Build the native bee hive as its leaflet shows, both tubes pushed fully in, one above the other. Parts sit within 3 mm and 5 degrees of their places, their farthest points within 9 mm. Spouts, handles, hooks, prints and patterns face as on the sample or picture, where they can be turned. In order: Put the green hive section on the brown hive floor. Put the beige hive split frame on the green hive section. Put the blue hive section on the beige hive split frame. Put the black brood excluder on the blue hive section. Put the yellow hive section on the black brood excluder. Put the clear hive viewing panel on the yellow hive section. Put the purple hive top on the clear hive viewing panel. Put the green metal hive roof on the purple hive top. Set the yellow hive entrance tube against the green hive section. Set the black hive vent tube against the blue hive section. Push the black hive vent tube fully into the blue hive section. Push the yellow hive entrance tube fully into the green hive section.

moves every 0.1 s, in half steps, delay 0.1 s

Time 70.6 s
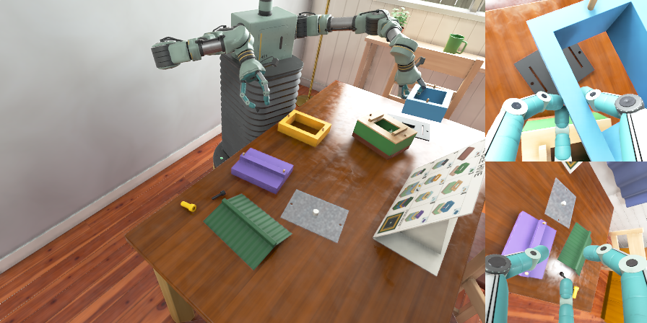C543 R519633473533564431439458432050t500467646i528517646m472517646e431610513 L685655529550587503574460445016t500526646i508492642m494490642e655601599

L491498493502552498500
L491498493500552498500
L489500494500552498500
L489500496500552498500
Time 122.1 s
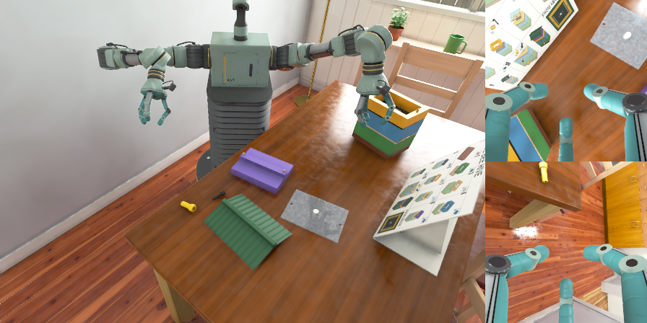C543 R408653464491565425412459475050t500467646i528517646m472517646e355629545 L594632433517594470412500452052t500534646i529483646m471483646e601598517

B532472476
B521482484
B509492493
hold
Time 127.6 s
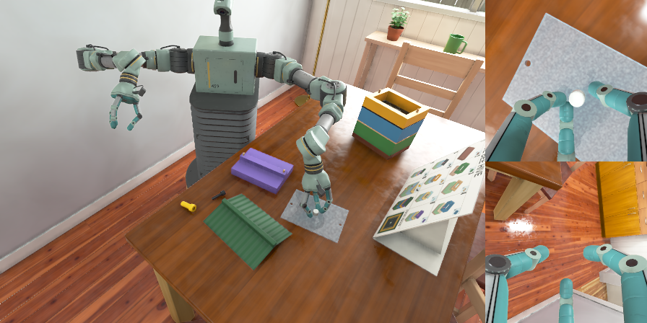C543 R394652460488564425411458479050t500467646i528517646m472517646e344629543 L570698405523591466414503449021t500539647i508496647m493497646e587634488

L500500502t500489501m500499500
Lm500500501
Lm501501501
hold
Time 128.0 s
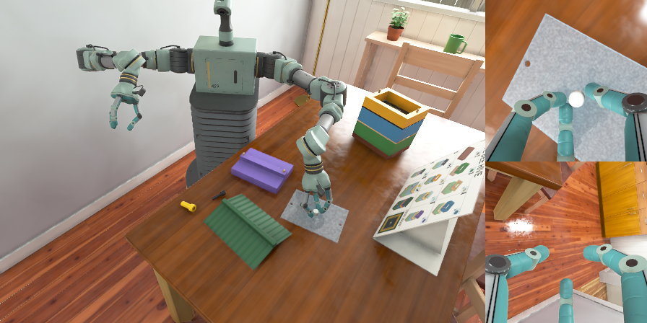C543 R394652460488564425411458479050t500467646i528517646m472517646e344629543 L570697405523591466414503449017t500531648i508496647m492495647e587634488

Lm501502500
hold
Lm500502499
Lm500500499
hold
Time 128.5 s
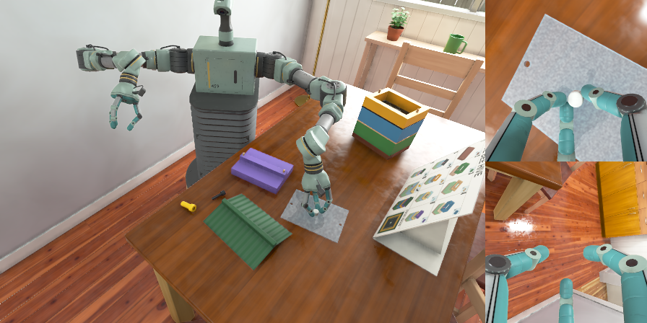C543 R394652460488564425411458479050t500467646i528517646m472517646e344629543 L570697405523591466414503449015t500529648i508496647m493496646e587634488

Lm500499500
hold
hold
L502490502502498498500
L502476502m501501501
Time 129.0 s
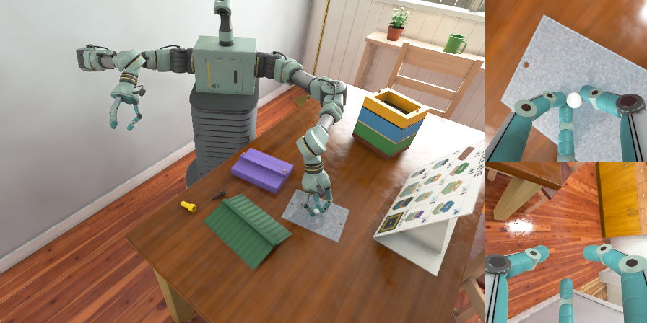C543 R394652460488564425411458479050t500467646i528517646m472517646e344629543 L570697405523591466414503449015t500529648i508496647m493495647e587634488

L500452502m501501500
L500428502t500498501
L498420502t500498500
L500440502t500498500
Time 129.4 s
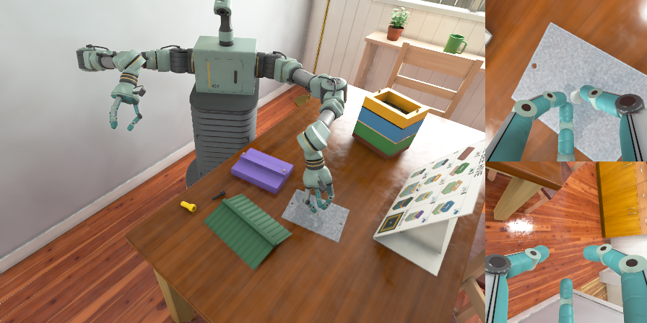C543 R394652460488564425411458479050t500467646i528517646m472517646e344629543 L570687405524591467414504449013t500527648i508496647m493496647e586629488

hold
L500488502
hold
hold
L500488510496498503500
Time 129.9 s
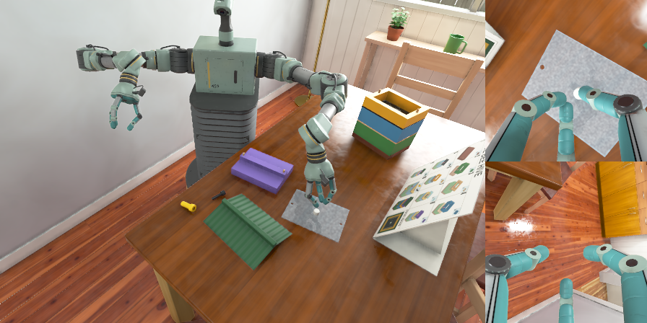C543 R394652460488564425411458479050t500467646i528517646m472517646e344629543 L570685405524591467414504448013t500526648i508496647m493496647e586626488

L496476523493496505500
L492456540485492510500
L487440557478486516500
L485426569471482519500
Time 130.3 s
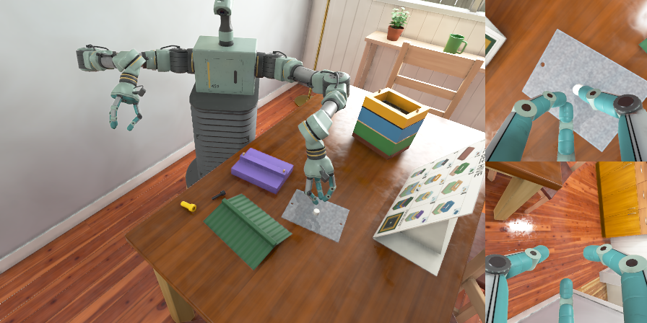C543 R394652460488564425411458479050t500467646i528517646m472517646e344629543 L569681408522590463416499446013t500526648i508496647m493496647e592624493

L482418578467480523500
L481414582466480526500
L479412582468482527500
L479414582468482527500
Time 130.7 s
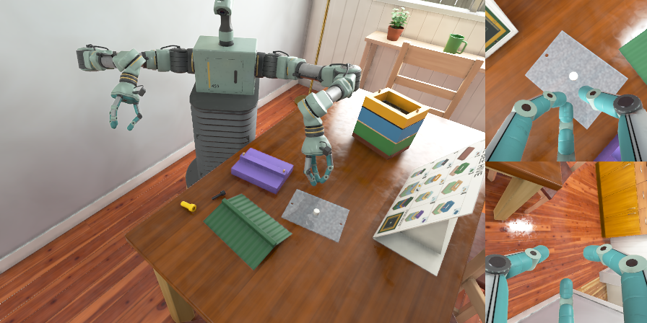C543 R394652460488564425411458479050t500467646i528517646m472517646e344629543 L566667421515584448424476439013t500526648i508496647m493496647e604622505

L479412582468482529500
L481414582468482529500
L481414584471484531500
L480414580471484531500
